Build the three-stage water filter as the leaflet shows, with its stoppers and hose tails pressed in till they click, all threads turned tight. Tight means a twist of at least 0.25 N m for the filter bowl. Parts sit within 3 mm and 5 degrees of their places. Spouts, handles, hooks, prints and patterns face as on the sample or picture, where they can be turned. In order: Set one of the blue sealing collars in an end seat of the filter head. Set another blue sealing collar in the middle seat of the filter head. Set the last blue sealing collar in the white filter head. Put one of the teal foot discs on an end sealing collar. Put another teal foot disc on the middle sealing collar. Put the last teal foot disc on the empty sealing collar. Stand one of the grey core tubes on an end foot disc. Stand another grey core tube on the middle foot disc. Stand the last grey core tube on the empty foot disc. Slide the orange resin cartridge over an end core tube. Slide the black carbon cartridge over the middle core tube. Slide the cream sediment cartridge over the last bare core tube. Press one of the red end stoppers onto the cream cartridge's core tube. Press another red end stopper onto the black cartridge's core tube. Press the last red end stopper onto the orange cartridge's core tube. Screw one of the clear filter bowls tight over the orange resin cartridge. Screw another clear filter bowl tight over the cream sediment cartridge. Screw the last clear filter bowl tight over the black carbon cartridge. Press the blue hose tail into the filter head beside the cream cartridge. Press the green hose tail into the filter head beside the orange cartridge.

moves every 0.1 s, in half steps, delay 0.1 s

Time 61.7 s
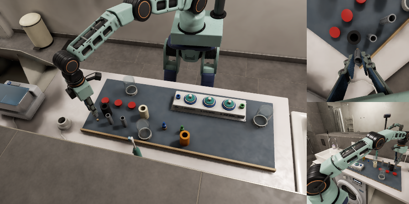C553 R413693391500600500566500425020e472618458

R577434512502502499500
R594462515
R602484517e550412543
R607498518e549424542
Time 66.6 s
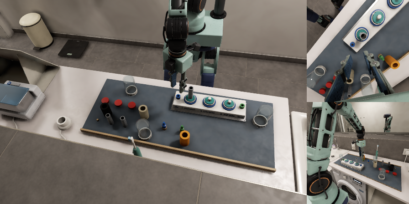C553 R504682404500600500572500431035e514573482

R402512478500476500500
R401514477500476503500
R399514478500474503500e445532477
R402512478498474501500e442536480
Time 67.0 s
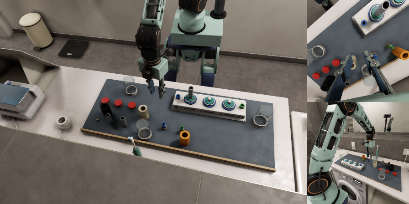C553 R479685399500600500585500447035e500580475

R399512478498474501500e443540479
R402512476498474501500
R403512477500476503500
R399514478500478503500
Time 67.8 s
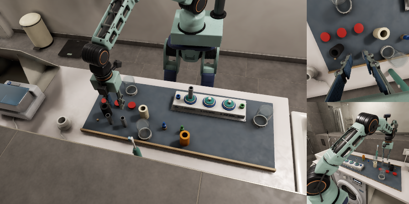C553 R436691389501600501598499480035e477606462

R458522488498492501500
R482514495
hold
R500498500500500503500
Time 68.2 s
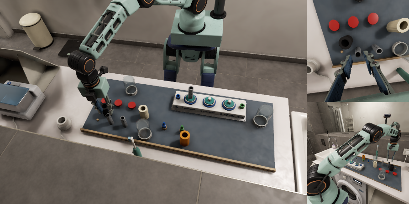C553 R428695387501600500599499485035e474612460

hold
R499504498
R500514497
R502528496
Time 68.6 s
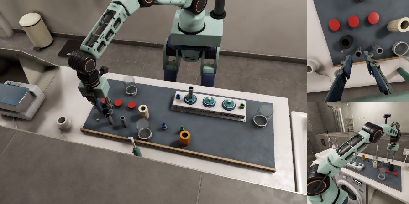C553 R428696387500600500599500485035e474612460

R500540497
R500546500
R500542500
R500532500498500501481
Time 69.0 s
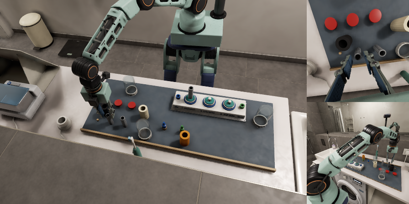C553 R428704387500600500599500485035e473615459

R500522500
R500510500
R500502500
hold
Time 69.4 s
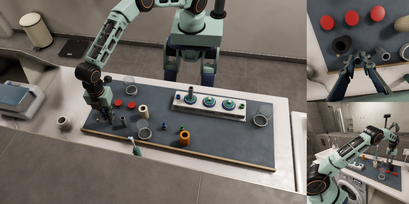C553 R428708386500600500599500485020e473615459

hold
R500500500500500500494
hold
hold
R500488500
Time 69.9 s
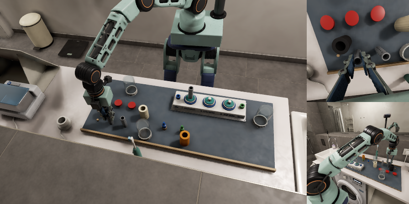C553 R428708386499600500599500485020e473615459

R500474500
R503460500
R507450500
R524434503
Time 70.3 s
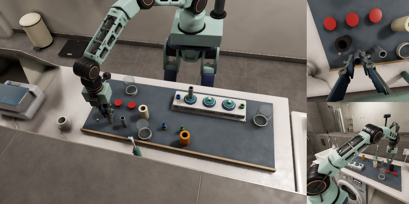C553 R429700387499600499599501485020e475612460

R546426507
R571434511e532434529
R590450513
R597468513
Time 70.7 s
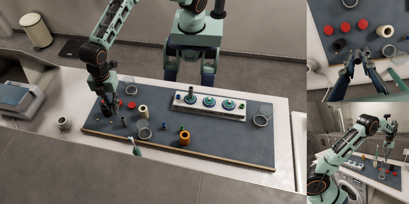C553 R440688388499600499599501485020e480601464

R601478515
R602484514
R601484515500502497500
R602484514
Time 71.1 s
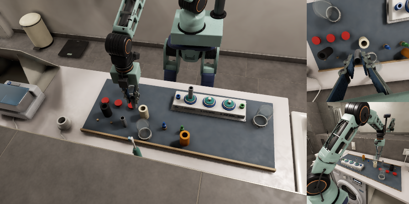C553 R465682392499600499599501485020e493586472

R604484515
R604484515
R602486514
R600486513
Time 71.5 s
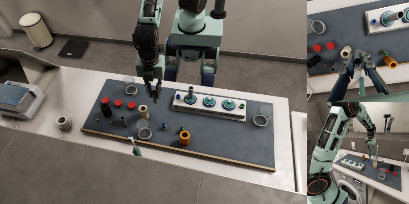C553 R485679395499600499599501484020e501580475

R602484514e535480519
R604484515
R604484515
R604486513
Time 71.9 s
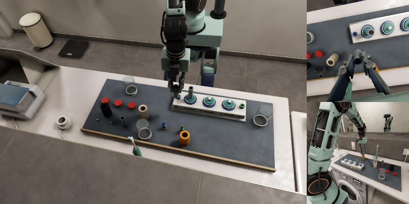C553 R507676398499600499599501484020e510575480

R602488514
R604498515
R601512515502502499500
R581540511
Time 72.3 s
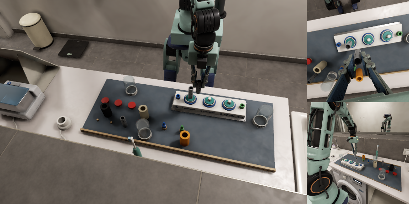C553 R533675402499600500599501484020e520572482

R561562506
R535560505
R514546502
R503526500
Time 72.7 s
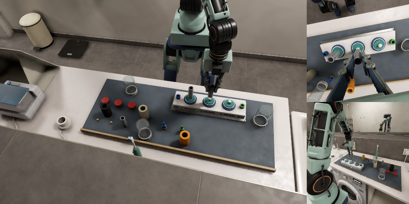C553 R542686403499600501599501483020e521574477

hold
hold
hold
R497502502
R498506504
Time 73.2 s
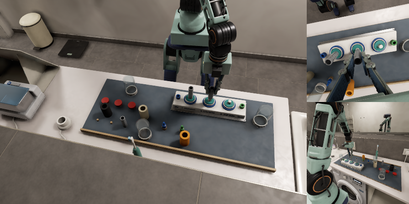C553 R542688403500600500599500483020e521575476

R500508503
R500510500
R499514498
R500518500
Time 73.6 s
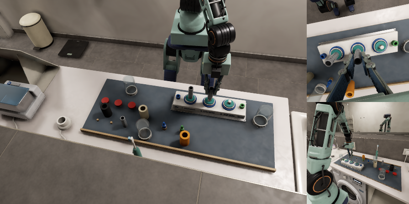C553 R542690403500600500599500483020e521575475

R500518500
R500514500
R500508500
hold
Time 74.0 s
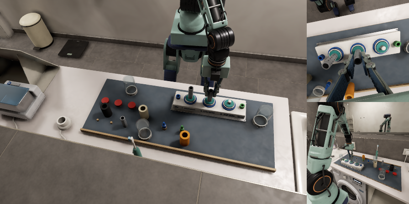C553 R542694403500600500599500483020e520576474

R500504500499500498500
hold
R500504500500500500500
hold
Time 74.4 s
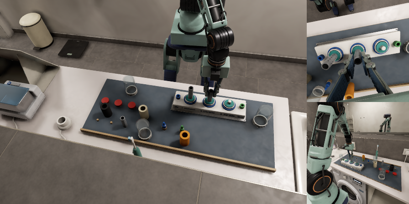C553 R542694403500600500599500483020e520576474

R500504500500500500510
hold
hold
hold
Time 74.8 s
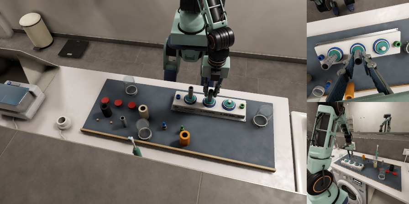C553 R542694403500600500599500484030e520576474

R500496500
R500480500
R497460500500500500505
R487448499
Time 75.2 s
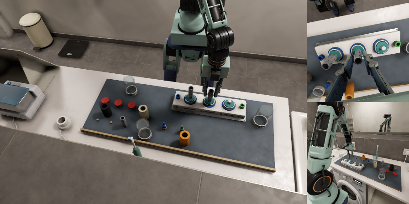C553 R542693403500600500599500483030e521575475

R472448495e491490521
R439464486e478496510
R410486480e470504499
R398502476
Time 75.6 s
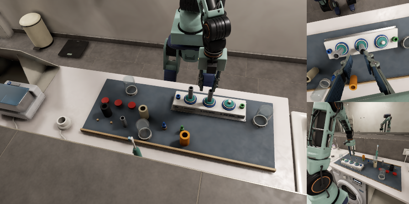C553 R532682401500600500599500483035e517573479

R396508477
R396512480
R395514479
R396512477
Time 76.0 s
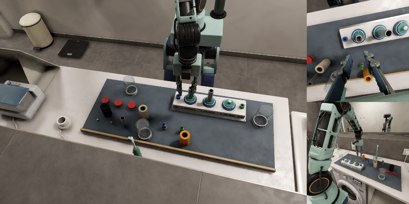C553 R512683397501600500599499484035e511576477

R398512476
R399512478500502503500
R399514478
R397512479
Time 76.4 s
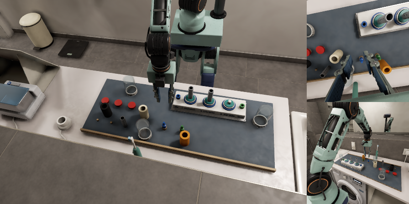C553 R487686391500600500599500483035e499583470

R395512479e447540481
R399512478
R397514479
R402518478
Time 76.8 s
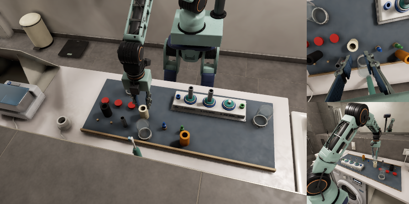C553 R464689387500600500599500483035e488593465

R405522479
R430524483
R457522491
R481514497
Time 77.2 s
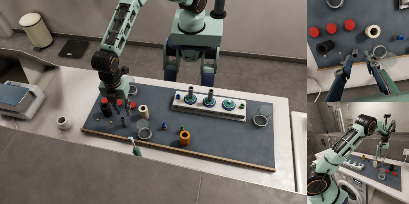C553 R447693383500600500598500483035e482602461

hold
hold
hold
R500514497500502500500
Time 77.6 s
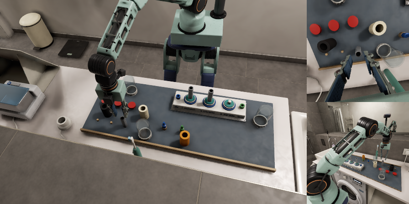C553 R445695383500600500598500483035e481604460

R502530496
R502542496
R502544499
R500540500
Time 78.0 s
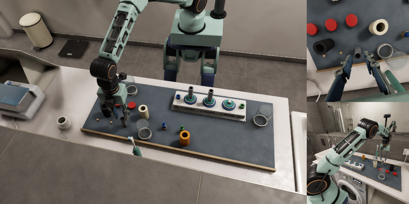C553 R445702382500600500598500482035e480607458

R500534500500500500481
R500522500
R500510500
hold
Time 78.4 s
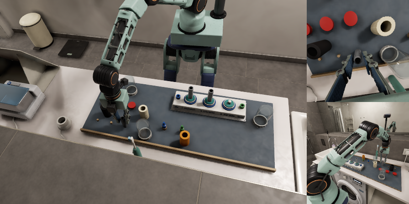C553 R445708382500600500598500482024e479609457

hold
R500488500
R502474499500500500494
R503456500
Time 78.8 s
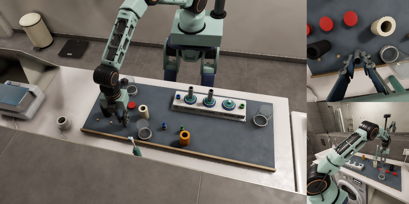C553 R445708382500600500598500482020e479609458

R508446501
R527434503
R551426506
R577432509
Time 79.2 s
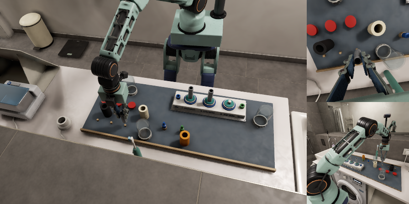C553 R447696382500600500598500482020e482603460

R592452513e538446530
R598470514
R602480514
R606484511
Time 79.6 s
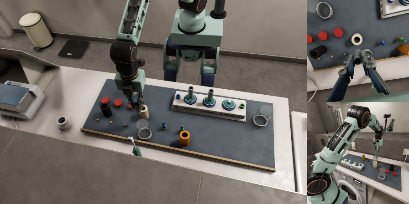C553 R469684385499600500598501482020e494588467

R607484513
R604484515
R604486515
R607486513
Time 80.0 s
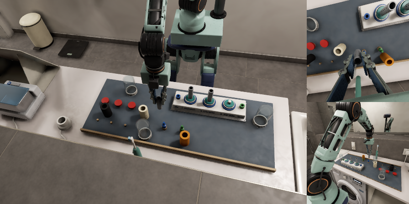C553 R492681388499600500598501482020e505581471

R604484513500498497500
R604484513
R605484514
R607484513
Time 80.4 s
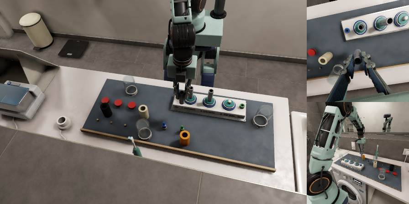C553 R513678391500600500598500483020e511577474

R605484514
R602486514e527494503
R605488514e524496500
R605498514
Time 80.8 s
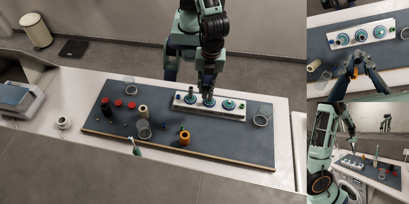C553 R539674394500600500598500482020e521575475

R601512512
R587538510
R569560508
R538562505
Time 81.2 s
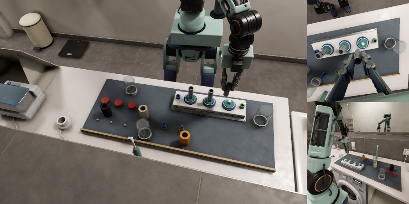C553 R558678397499600500598501483020e525576472

R516550501
R503526500
hold
hold
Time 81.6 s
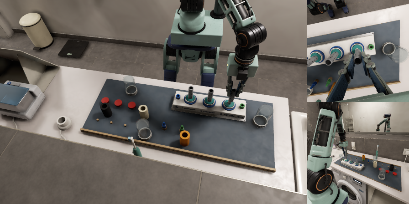C553 R563688397500600500598500483020e527579467

hold
R496504501
R496506501
R496508501
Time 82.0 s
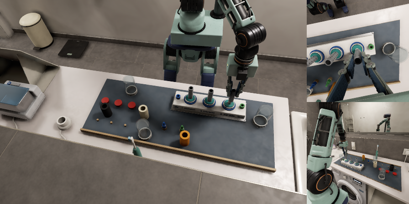C553 R562689398500600500598500483020e527579467

R498510501
R500516500
R500520500
R500518500
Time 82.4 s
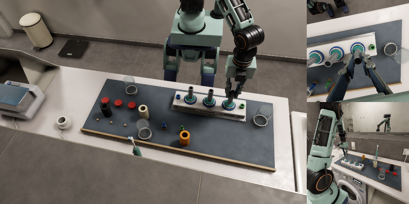C553 R562691398500600500598500483020e527579467

R500514500
R500508500
hold
hold
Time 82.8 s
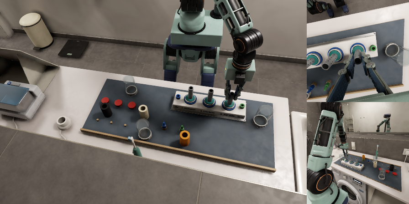C553 R562694398500600500598500483020e527580465

R500502500500500500510
hold
hold
hold
R500490500
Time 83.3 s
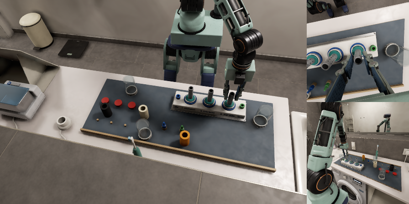C553 R562694398500600500598500483030e527580465

R500470500
R495454496500500500524
R485446489
R464458474
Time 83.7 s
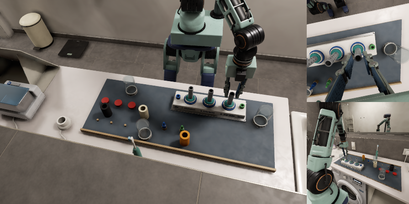C553 R562688397500600500598500483031e527578468

R438480453
R421502440
R415514435e464532462
R414518436e461536459
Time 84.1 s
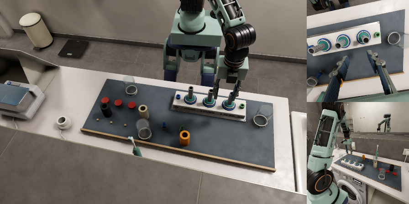C553 R548683386500600500598500483054e520582463

R415518438e465538461
R418520438e468540461
R418520438e470546460
R418522438e471550459
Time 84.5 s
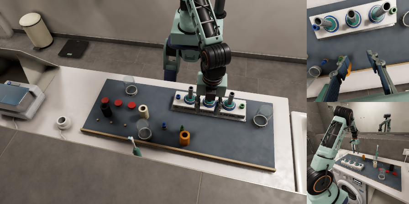C553 R531687374501600500598499483054e515589456

R419526440498498501500e473554458
R433528449e478550464
R453528464
R475522481
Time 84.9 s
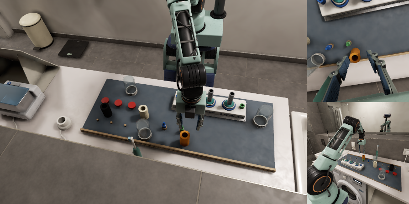C553 R514692362501600501599500484054e509601447

R491510494
R499500498
hold
hold
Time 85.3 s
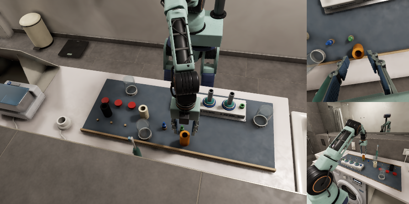C553 R511695359500600500599500484054e508604445

R502514499
R502530499
R502542499
R500544500
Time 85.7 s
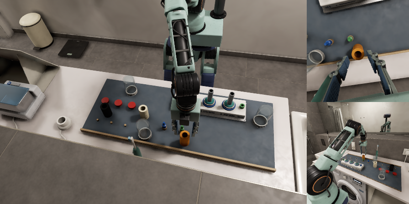C553 R511698359500600500599500484054e508605444

R500540500
R500534500500502500482
R500520500
R500508500
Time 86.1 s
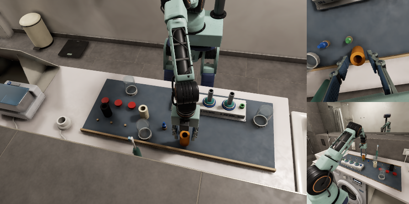C553 R511708359500600500598500483051e507609442

hold
hold
hold
R500500500500498500496
hold
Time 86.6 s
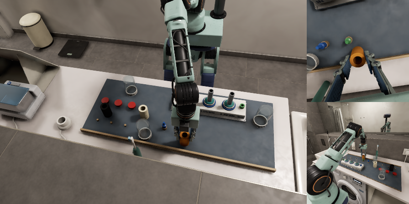C553 R511708359500600500598500483039e507609442

hold
R501480502
R504456502
R515428511
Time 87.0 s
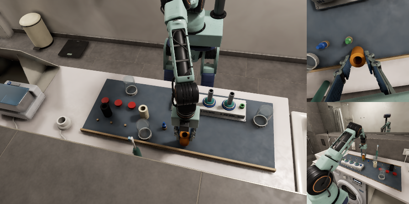C553 R511705359500600500599500484039e508607443

R530412523
R548414537
R562428547500502500500
R575446555
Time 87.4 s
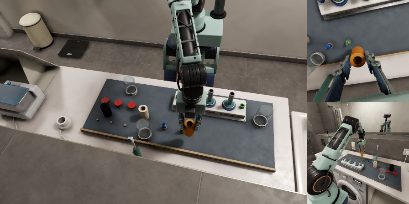C553 R519688365500600499599500483039e512594452

R581458560e524452544
R582466562
R584468564
R585468562
